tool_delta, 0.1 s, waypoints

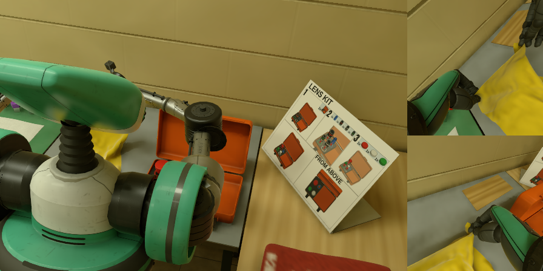R -220 820 1152, -39 89 24, 86 26 45, 0, tips 16 54 121, 23 48 125, 6 49 125, -13 47 122, -28 49 109. L -401 836 1201, 7 99 -11, -52 -6 -85, 0, tips 14 -41 124, 21 -49 125, 5 -48 125, -13 -47 122, -27 -49 109. Base. Camera 950, 3 60 80, 100 -5 0

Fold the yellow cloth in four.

R449477518495491501501t505529481i495479489m498490495l500500500 L515547525494496508500t507460477i497524487m500511494l500499500 B499500500
